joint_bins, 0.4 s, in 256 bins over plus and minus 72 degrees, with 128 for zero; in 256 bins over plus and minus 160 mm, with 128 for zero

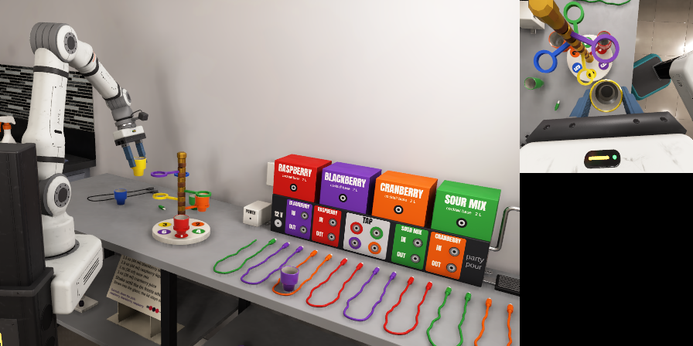R joints 14 8 117 -23 61 -67, 432 -169 1129, -14 -31 -94, -91 41 0, 53. Torso joints 558. Base. Camera -1110 -522 1518, 97 -5 -26, -4 -100 5

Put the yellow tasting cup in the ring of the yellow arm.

131 143 125 125 118 135 100 128 128 128 128
